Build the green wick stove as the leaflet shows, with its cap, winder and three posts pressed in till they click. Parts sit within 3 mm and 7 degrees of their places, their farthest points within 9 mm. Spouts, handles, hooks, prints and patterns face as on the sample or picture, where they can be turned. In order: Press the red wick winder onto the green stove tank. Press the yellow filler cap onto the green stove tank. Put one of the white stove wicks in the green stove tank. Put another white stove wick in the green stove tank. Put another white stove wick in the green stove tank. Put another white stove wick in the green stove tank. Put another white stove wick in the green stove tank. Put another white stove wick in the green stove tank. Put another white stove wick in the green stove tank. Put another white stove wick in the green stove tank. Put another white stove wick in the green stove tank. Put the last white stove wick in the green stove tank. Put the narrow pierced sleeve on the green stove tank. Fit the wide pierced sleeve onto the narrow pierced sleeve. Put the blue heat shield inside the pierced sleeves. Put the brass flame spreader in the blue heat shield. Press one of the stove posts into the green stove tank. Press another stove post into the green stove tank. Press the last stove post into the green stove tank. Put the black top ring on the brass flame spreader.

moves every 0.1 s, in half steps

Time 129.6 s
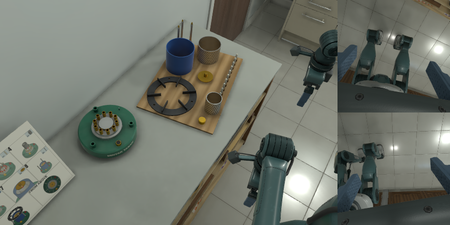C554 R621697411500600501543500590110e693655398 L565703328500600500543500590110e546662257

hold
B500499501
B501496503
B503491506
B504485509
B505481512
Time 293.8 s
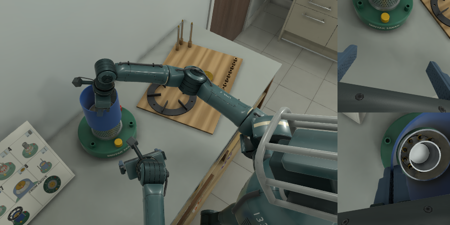C554 R441721404476597496485500599003e524693420 L479719359476576561593500537110e502688252

R501562499
R501562499e510524515
R501558501
R501546501
R500534500
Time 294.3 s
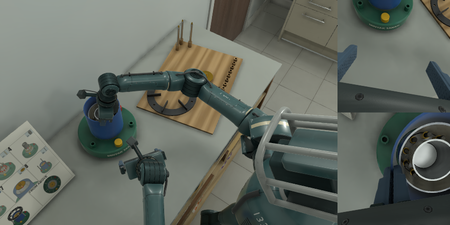C554 R442737404476597496485500599003e526700424 L479719359476576561593500537110e502688252

R500526500
R500522500
R500512500
hold
hold
R500504500500500500511
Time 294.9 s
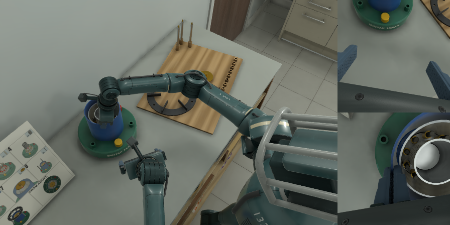C554 R441741404476597496485500599003e526702424 L479719359476576561593500537110e502688252

R500502500
hold
R500494500
R500482500
R501470501
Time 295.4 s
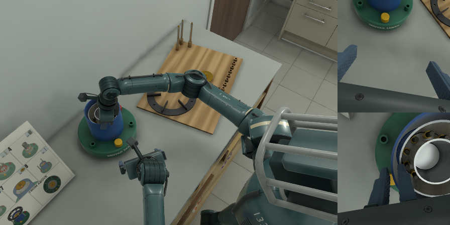C554 R442741404476597496485500599014e526702424 L479719359476576561593500537110e502688252

R507460507
R517456514500500500516
R541466535501500499500
R564484557
R578498572500500497500
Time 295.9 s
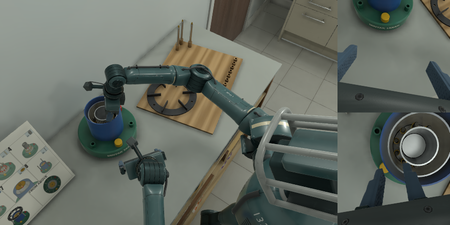C554 R447732409476597497485499599029e533700430 L479719358476576561593500537110e502688252

R584506574e580506562
R584510574500500497500e585506556
R584512574500500497500e587506549
R584512574
R583512573500500497500
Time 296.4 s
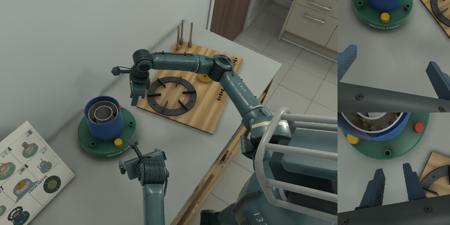C554 R471734431478597497485500599030e555702444 L479719359476576561593500537110e502688252

R583516573
R583518573500500497500
R583520576500500497500
R581520574501500496500
R581524572
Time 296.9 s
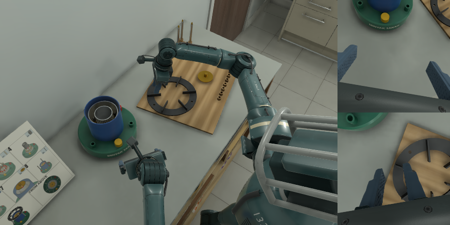C554 R493738450480598497485499599030e577704450 L479719359476576561593500537110e502688252

R581526572500500497500
R583528573500500497500
R580530573500500497500
R580532573500500497500
R578534572500500497500
